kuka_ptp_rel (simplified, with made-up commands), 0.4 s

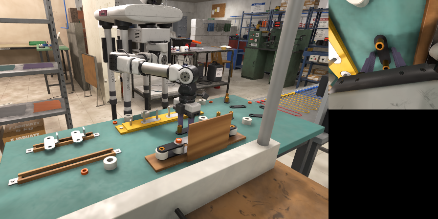R joints 68 95 -92 94 -85 88 -66, 746 -197 13, 0 0 -100, 100 2 0, 47. Torso joints 586. Base. Camera 1289 -702 399, -75 54 -38, 58 81 2

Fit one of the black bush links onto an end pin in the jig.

PTP_REL {A1 -0.03, A2 -0.04, A3 -0.02, A4 -0.06, A5 0.05, A6 0.01, A7 -0.02}
GRIP(6.4)
